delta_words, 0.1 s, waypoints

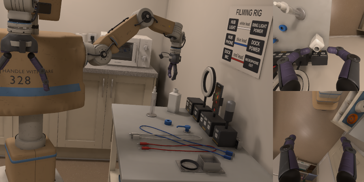R -298 237 782, 0 100 0, 85 0 53, 126, tips 0 -74 146, 0 74 147. L 233 346 1602, 0 100 0, -14 0 99, 44, tips 0 31 130, 0 -30 131. Base. Camera 533, 3 26 96, 99 -11 0

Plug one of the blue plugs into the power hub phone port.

R right 0 L away 1 tipaway 0 close 1t500500500i500500500 B499503494
